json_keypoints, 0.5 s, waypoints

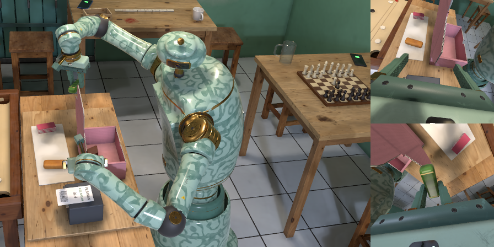R 480 -194 252, -15 -10 -98, 85 -53 -8, 28. L 499 173 168, -4 -82 -57, -100 5 1, 110. Base. Camera 661 1466 1248, -30 -77 -57, -95 28 12
{"right": {"points": [498.7, -181.7, 370.0, 459.7, -180.9, 254.0, 500.5, -206.3, 250.2]}, "left": {"points": [503.9, 271.4, 237.2, 433.7, 176.4, 168.9, 563.5, 170.2, 167.7]}, "base": [0.0, 0.0, 0.000]}

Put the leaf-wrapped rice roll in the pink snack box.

{"right": {"points": [407.2, -127.6, 331.7, 371.1, -141.2, 215.7, 416.9, -150.9, 212.1]}, "left": {"points": [503.8, 271.5, 237.2, 433.8, 176.5, 168.7, 563.6, 170.4, 167.7]}, "base": [0.2, 0.1, 0.000]}
